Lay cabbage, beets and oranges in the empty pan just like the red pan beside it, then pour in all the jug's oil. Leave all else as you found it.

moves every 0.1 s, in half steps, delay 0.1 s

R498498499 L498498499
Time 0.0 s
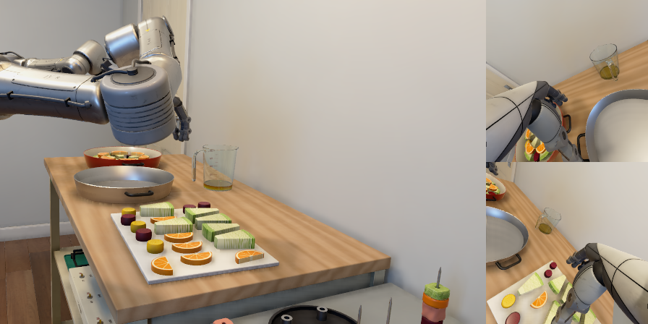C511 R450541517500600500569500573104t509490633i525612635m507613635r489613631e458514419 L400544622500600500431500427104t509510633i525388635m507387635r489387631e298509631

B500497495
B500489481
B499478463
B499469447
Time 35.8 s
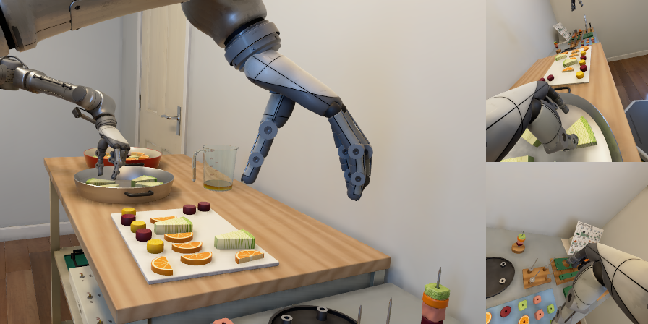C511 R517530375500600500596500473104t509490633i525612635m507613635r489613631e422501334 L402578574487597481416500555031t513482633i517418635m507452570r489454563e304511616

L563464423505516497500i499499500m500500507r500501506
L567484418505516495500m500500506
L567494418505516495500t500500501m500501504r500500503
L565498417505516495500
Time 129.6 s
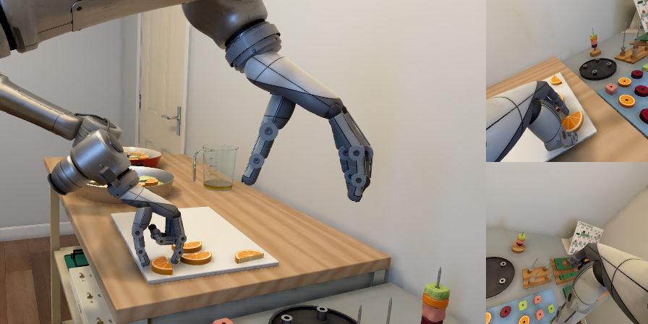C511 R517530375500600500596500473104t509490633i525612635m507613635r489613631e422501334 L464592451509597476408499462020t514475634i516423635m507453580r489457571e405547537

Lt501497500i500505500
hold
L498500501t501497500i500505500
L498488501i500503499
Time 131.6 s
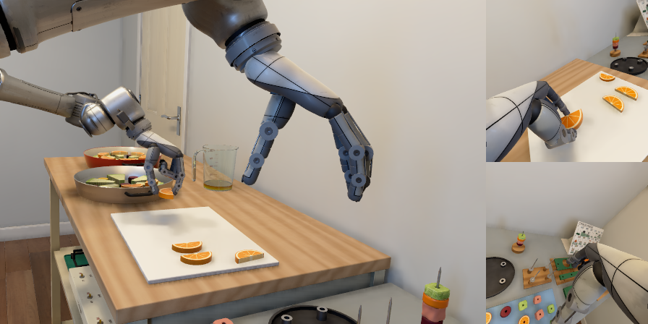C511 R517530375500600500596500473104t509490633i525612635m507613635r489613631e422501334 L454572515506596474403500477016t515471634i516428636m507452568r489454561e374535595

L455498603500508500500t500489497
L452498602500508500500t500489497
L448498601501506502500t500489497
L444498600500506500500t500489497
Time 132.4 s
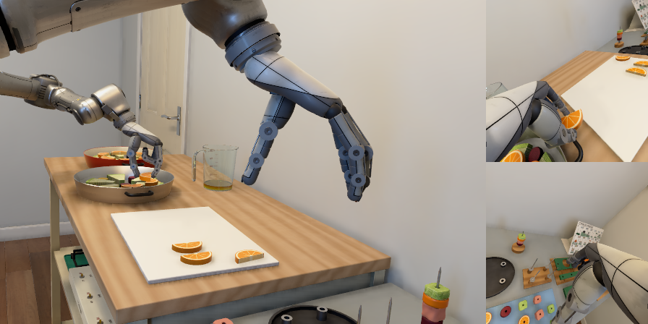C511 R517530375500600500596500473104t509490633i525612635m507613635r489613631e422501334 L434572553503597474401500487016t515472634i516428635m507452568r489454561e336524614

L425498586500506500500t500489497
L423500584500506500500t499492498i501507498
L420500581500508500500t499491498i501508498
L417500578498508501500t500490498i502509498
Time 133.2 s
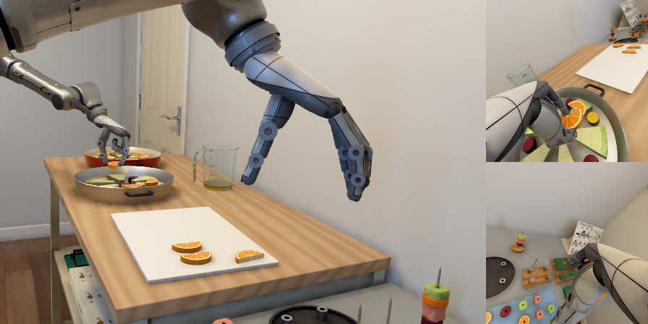C511 R517530375500600500596500473104t509490633i525612635m507613635r489613631e422502334 L399572587501596474400500497016t515471634i517428636m507452568r489454561e290496612

L430520549500506500500t500489497
L453528533t499489497
L474528517501504502500t499493498i501507498
L487520507t499494499i501506499
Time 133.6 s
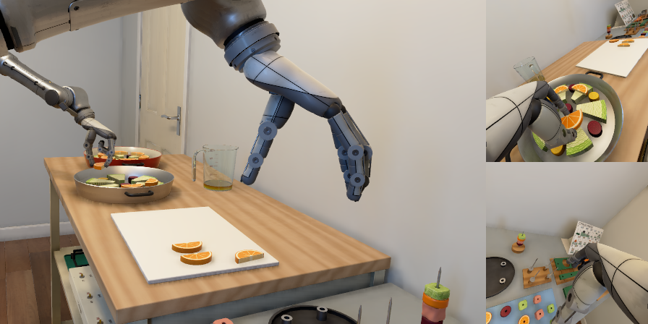C511 R517530375500600500596500473104t509490633i525612635m507613635r489613631e422501334 L389577594500596473400500500016t515472634i517428635m507452568r489454561e284492609

Lt499495499i501504499m500500502r500500501
Lt499495499i500504499m500500503r500501502
Lt499495499m500501503r500501503
L499500498t499495499m500501503
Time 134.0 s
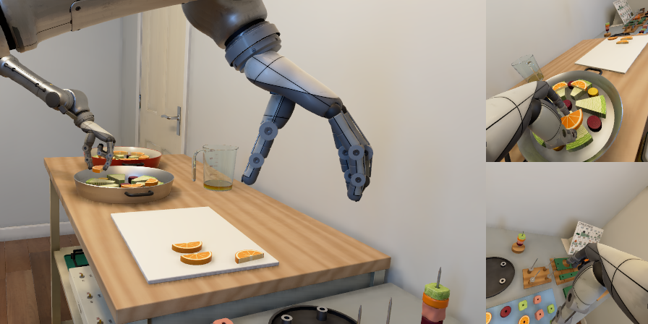C511 R517530375500600500596500473104t509490633i525612635m507613635r489613631e422501334 L388578595499596474400499501017t515472634i517427635m507452570r489454562e284492609

L501514498499500498500t499495499
L501528498501500498500t499495499
L499534498t499495499
L499530498t499495499
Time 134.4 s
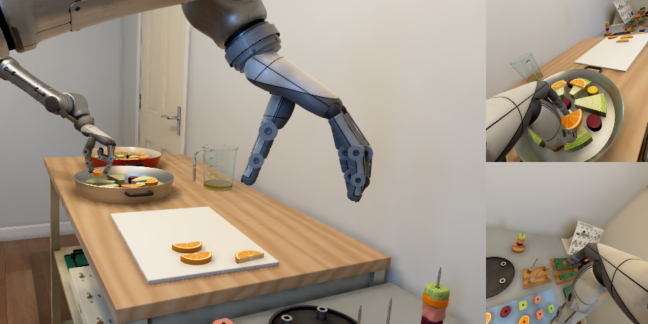C511 R517530375500600500596500473104t509490633i525612635m507613635r489613631e422501334 L389582594500597474400500501016t515472634i516427635m507453572r489455564e285494610

L498520501t499495499
L498512501t499496499i501504499
L498506501t500499500i500501500
L498504499t500501500i500499500
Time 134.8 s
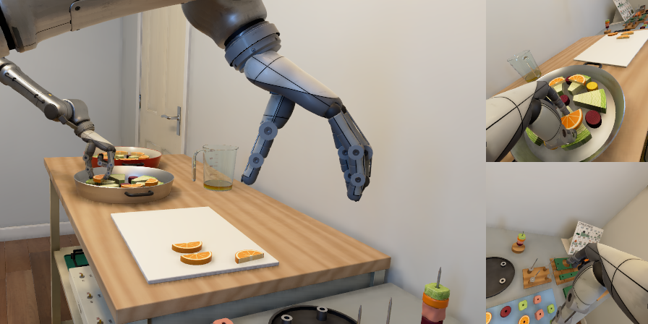C511 R517530375500600500596500473104t509490633i525612635m507613635r489613631e422501334 L389587595500597474400500501017t515472634i516426635m507453572r489455564e286497611

L498500501
L498494501t500501500i500499500
L498482501t500501500i500499500
L499464498t500503500i500497500
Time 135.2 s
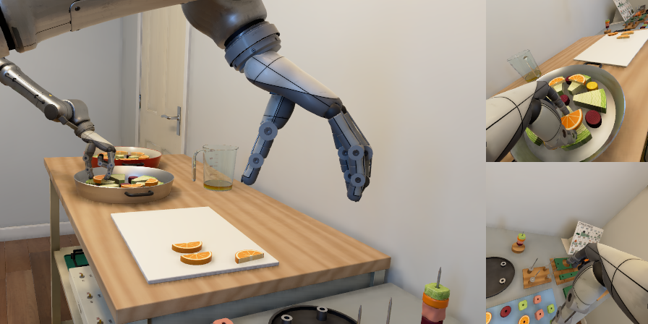C511 R517530375500600500596500473104t509490633i525612635m507613635r489613631e422501334 L389585595500597474400500501019t515474634i516425635m507453572r489455564e286496611

L508444490502506499500i500498500
L523432477502512499500t500501500i500499500m500500503r500501503e513478501
L546442457504516499500t500503500i500498500m500500506r500501505
L570460436504518499500m500500506r500501506
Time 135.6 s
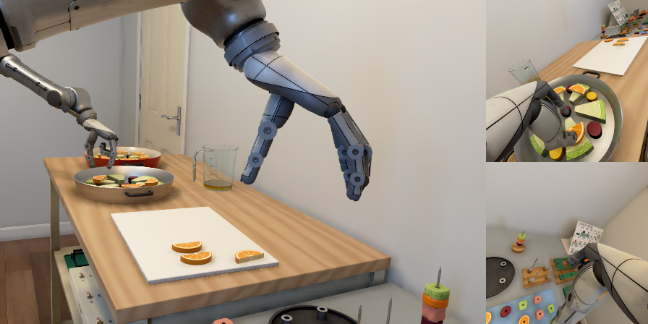C511 R517530375500600500596500473104t509490633i525612635m507613635r489613631e422501334 L392575592499597476400500506022t514476634i516423635m507453574r489456565e286493610

L581480425504520501500i500498500m500501504
L583490422504520499500m500500502r500501503
L580496419506520498500m500500502
L577498417505520497500r500500501e605546516
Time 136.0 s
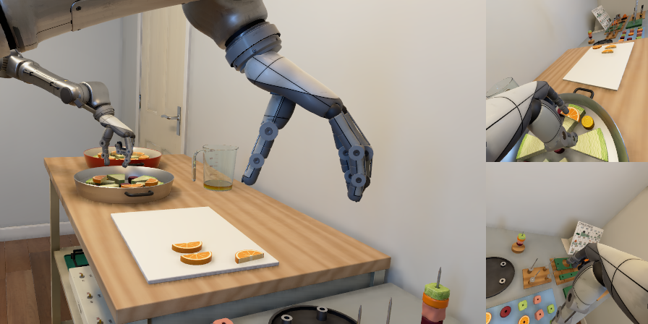C511 R517530375500600500596500473104t509490633i525612635m507613635r489613631e422501334 L409571577496598479402500520025t514478634i516420636m507453579r489457571e301501615

L575498416503520497500
L575498416503520497500
L572500413505520497500
L570498413505518497500
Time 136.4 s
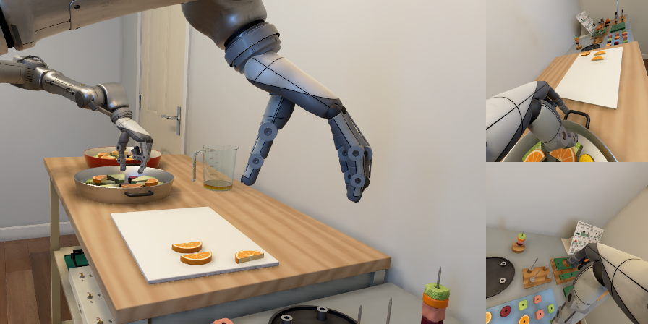C511 R517530375500600500596500473104t509490633i525612635m507613635r489613631e422501334 L425571560494598483406500534025t514478634i516420636m507453580r489456571e323510617

L568498412503518497500
L567496410503520497500e616520469
L565496408505520497500e611516465
L562496407505520495500e607514457
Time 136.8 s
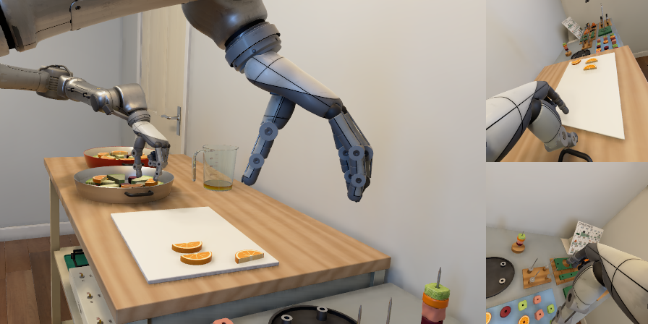C511 R517531375500600500596500473104t509490633i525612635m507613635r489613631e422502334 L441571539493599488412499548025t514478634i516420636m507453580r489456571e352517611

L562496407503520495500
L558498406503518495500
L555498405503518495500
L555498403505520495500
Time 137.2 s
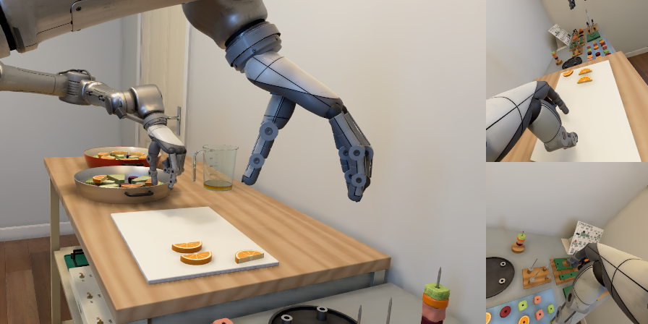C511 R517530375500600500596500473104t509490633i525612635m507613635r489613631e422501334 L453571522494599491419500558025t514478634i516420636m507453580r489456571e368518603

L553498403505520495500
L552498401503520495500
L550498400503518495500e578496419
L548496398503518495500e575490414
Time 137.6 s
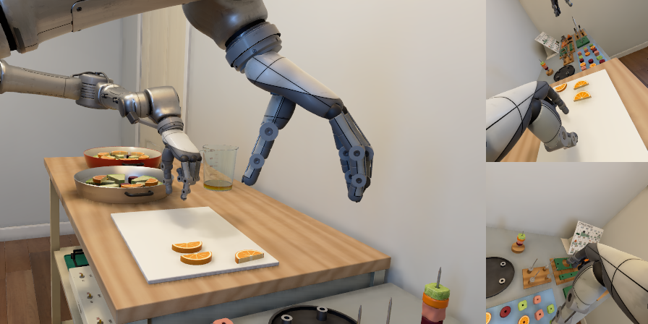C511 R517530375500600500596500473104t509490633i525612635m507613635r489613631e422501334 L466571499495600496429499571025t514478634i516420636m507453580r489456571e390519584

L544496399503518495500
L543498398503520495500
L541500398502520493500
L539504399502518493500
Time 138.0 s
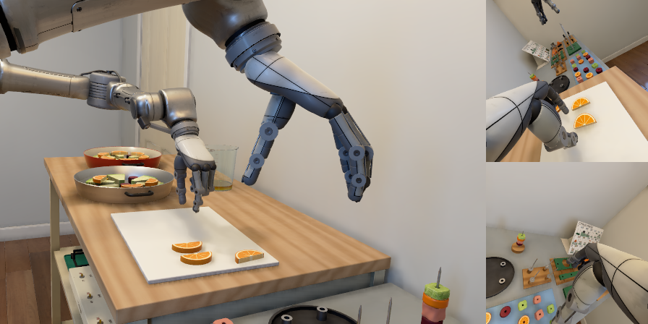C511 R517530375500600500596500473104t509490633i525612635m507613635r489613631e422501334 L475571480496600499438499579025t514478634i516420636m507453580r489456571e401518570

L534512410500516494500
L525522423501514496500
L516528450501512496500
L508528475499508496500
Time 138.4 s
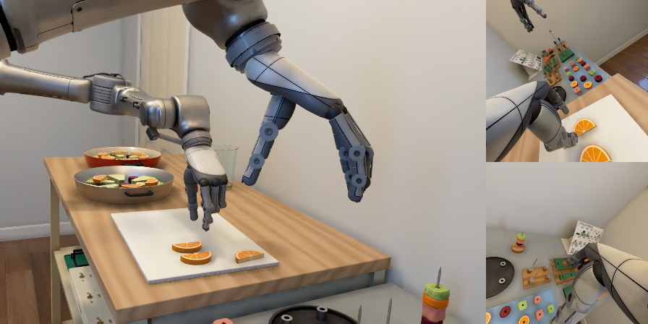C511 R517530375500600500596500473104t509490633i525612635m507613635r489613631e422501334 L481575462499600500448499585025t514478634i516420636m507453580r489456571e409519551

L502518493499504496500
hold
hold
L497498503
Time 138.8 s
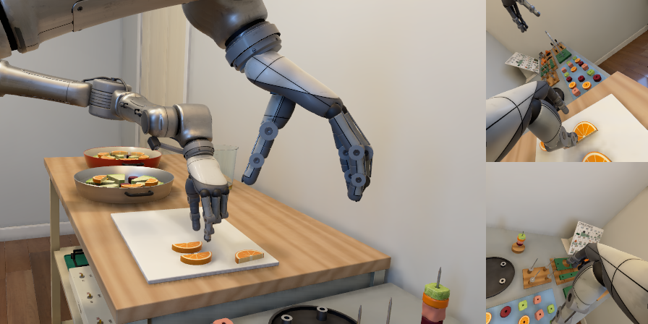C511 R517530375500600500596500473104t509490633i525612635m507613635r489613631e422501334 L483578460500600500450500587025t514478634i516420636m507453580r489456571e410522546

hold
hold
hold
L495498503
hold
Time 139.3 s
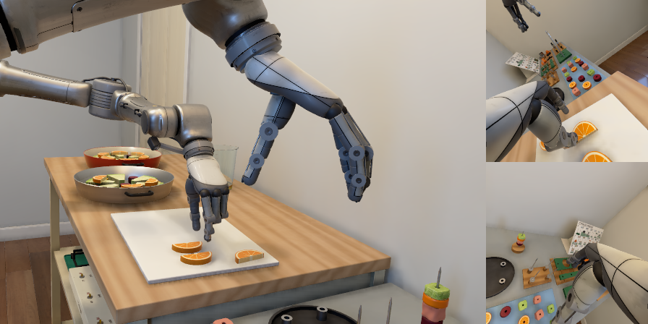C511 R517530375500600500596500473104t509490633i525612635m507613635r489613631e422501334 L483578461500600500450500587025t514478634i516420636m507453580r489456571e410522547

hold
hold
L496520499e500510492
L496544499498500501500e501520487
